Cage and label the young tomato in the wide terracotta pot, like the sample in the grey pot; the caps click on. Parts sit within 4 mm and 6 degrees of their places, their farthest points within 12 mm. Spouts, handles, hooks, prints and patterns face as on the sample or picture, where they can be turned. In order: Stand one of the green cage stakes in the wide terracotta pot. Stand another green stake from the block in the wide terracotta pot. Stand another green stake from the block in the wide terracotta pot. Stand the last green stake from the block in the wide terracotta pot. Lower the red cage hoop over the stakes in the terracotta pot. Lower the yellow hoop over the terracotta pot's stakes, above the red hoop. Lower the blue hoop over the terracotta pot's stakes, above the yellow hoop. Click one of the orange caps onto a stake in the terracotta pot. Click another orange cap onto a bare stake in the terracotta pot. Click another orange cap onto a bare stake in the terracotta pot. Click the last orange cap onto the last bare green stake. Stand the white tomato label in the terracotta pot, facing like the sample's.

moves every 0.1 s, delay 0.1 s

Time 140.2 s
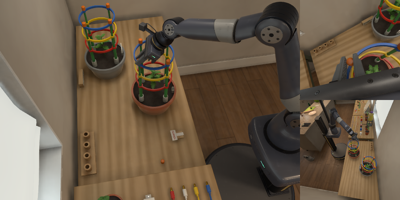C556 R481711437439579504506500600020e583627397

hold
R503498499500500500514
R509491499
R516485498
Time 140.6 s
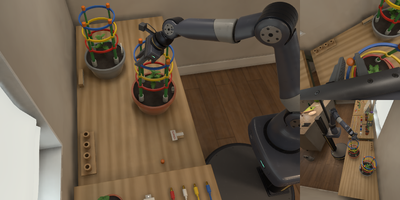C556 R481711437440580503506501600028e583627397

R517485496
R516489491
R516495480500498499500
R518500469500497500500
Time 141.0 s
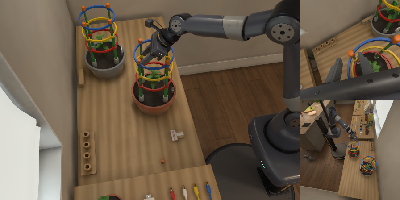C556 R487705435439580503506501600040e589623394

R520507461500496500500
R522512456500495500500
R522516455500494500500
R521521456500493500500
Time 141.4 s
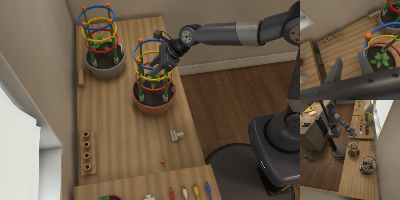C556 R497709417439580499499500600040e598617385

R520527458500493500500
R518532461500493500500
R516536465500493500500
R515539469499493500500
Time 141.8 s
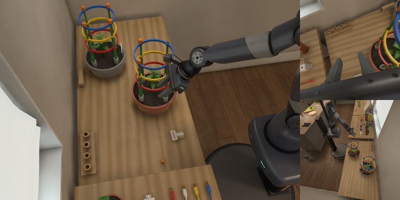C556 R505719401440579494490500600040e599616382

R512541472499493501500
R510543475500494501500
R508544479500495500500
R508545482500495500500
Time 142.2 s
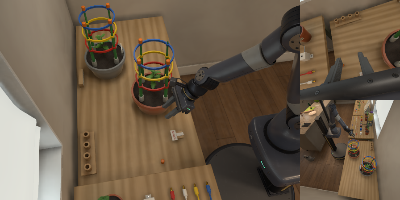C556 R510737389440579488481500598040e590620383

R506547483500495501500
R505548483500495501500
R504549483500495501500
R503548484500495501500
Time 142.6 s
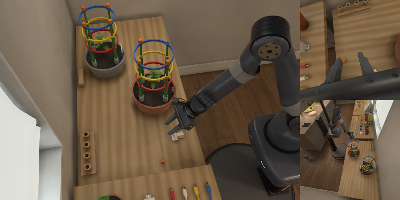C556 R514758381441579484474500596040e573631385

R502549484500494501500
R501549482500494501500
R501547482500496500500
R500544482500496500500
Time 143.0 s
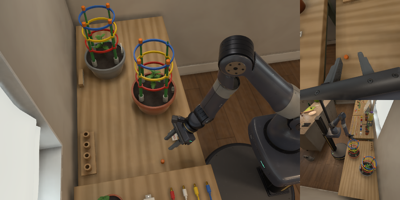C556 R515779373442579479466500594040e556649385

R499535485500497500500
R498525489500498500500
R498513494
hold
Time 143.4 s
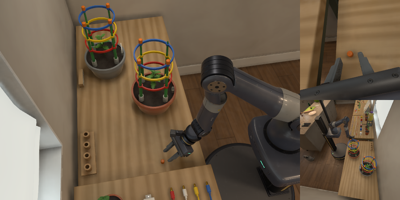C556 R514795367443579476462500592040e546664382

hold
hold
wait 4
R500499501
hold
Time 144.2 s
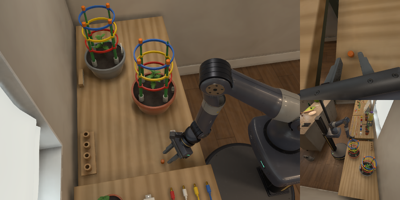C556 R514796366443579476461500592040e545665381

hold
R501500500
R499502499
R494507498
R490511496
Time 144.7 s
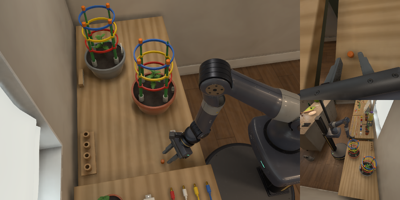C556 R513797366443579476461500592040e545666381

R489513496
R491513496
R493512497
R496509498
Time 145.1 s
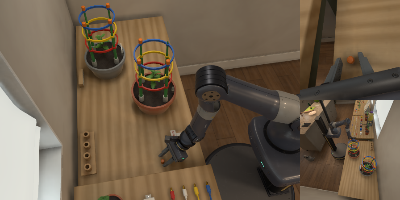C556 R508803364443579476461500592040e543671380

hold
hold
R501499501500500500460
hold
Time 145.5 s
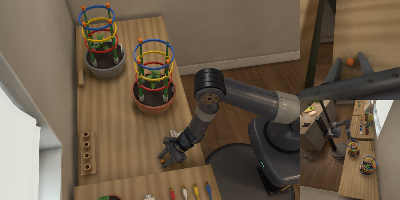C556 R508805364443579476461500592039e542674379

hold
hold
hold
hold
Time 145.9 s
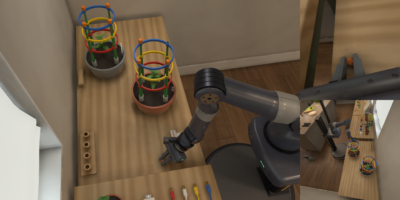C556 R508805364444579476461500592017e542674379

R501498500
R501489500
R501478500
R501474500
R501476500
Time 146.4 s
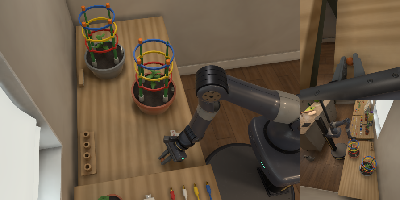C556 R508800364443579476461500592017e544669379

R501484500
hold
hold
hold
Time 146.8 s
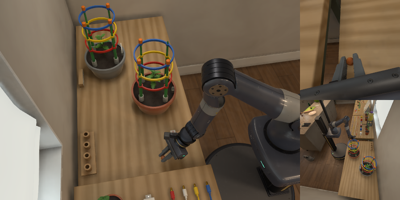C556 R508793364444579476461500592017e546662379

R503489507500501501500
R505478515500502501500
R506468525500504500500
R507463532500505500500
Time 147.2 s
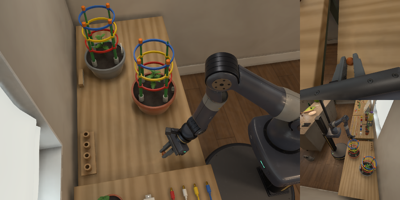C556 R509787369442579477463500593017e549658381

R507460536500507500500
R506460537500508500500
R506459535500508500500
R507458533500508500500
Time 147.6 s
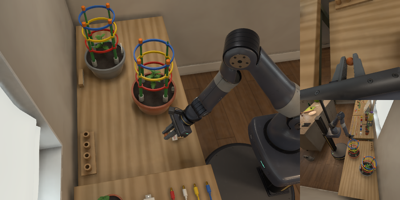C556 R511770384440579483474500596017e561643389

R508457532500509499500
R508455531500509500500
R510454529500508500500
R511455527500508500500
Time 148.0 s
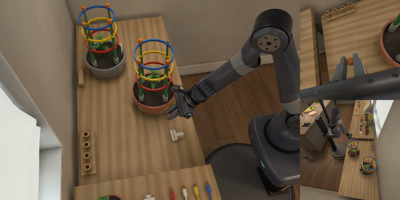C556 R514751398439578491486500599017e578628391

R511454526500508500500
R512453525500508499500
R512454525500508499500
R512454526500508499500
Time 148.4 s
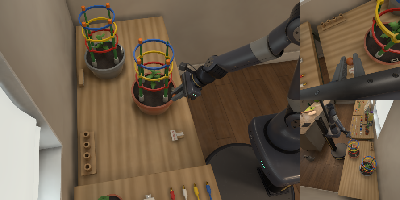C556 R519731409438579499498500600017e597618387

R512456528500508500500
R511457531500509500500
R510459534500509499500
R508463538500509499500
